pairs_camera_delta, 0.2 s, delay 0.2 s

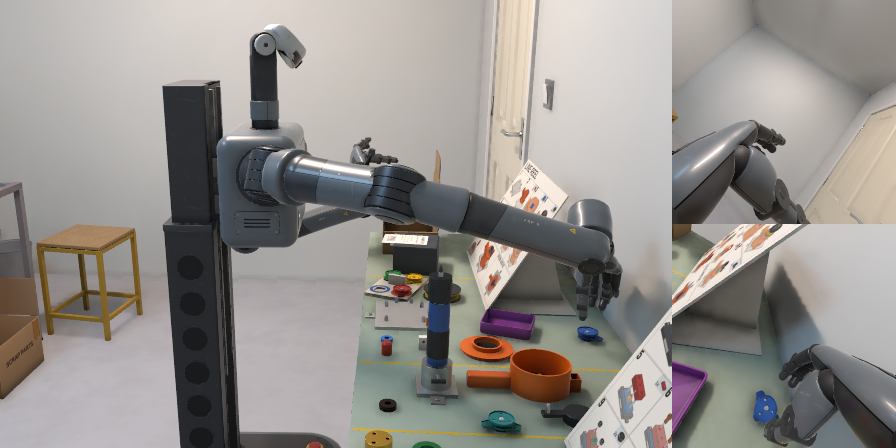R 499 162 1309, -1 96 27, 66 -20 73, 56, tips 16 10 124, 27 83 125, 6 83 125, -13 40 67. L 132 -216 1997, 74 -21 64, 64 49 -59, 96, tips 17 13 122, 29 -106 123, 6 -107 125, -18 -107 121. Base. Camera 582, 0 -96 -27

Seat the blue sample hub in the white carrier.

R: position x=+1 y=+5 z=+2 rotation rx=+0.1 ry=+0.2 rz=-0.5 grip=-1 thumb thumb_x=+0 thumb_y=+0 thumb_z=+0 index index_x=+0 index_y=+0 index_z=+0 middle middle_x=+0 middle_y=+0 middle_z=+0 ring ring_x=+0 ring_y=+0 ring_z=-1 | L: position x=+0 y=+0 z=+0 | base forward=+0 left=+0 turn_left=+0.0
